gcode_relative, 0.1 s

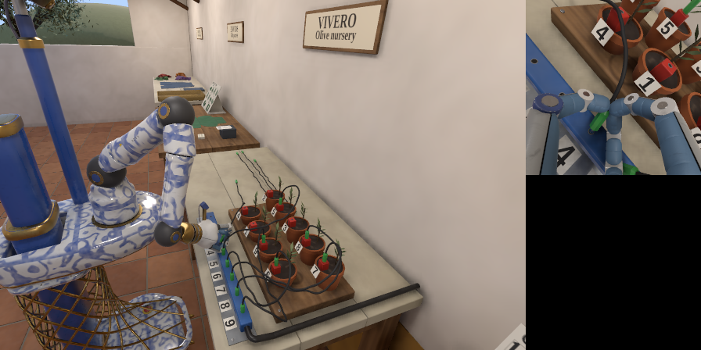R 390 -202 63, 79 32 -52, 37 -93 -1, 1, tips 0 -13 133, 2 2 133, -8 6 132. Base. Camera 143 -928 680, 41 79 -45, 89 -45 3

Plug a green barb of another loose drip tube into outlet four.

G91 G1 X-2.0 Y-1.0 Z-1.0 A0.0 B0.0 C0.0 S0.5
M100 (thumb) 0.0 2.5 -1.8
M100 (index) -2.0 -1.0 -2.4
M100 (middle) 2.0 -1.4 -1.9
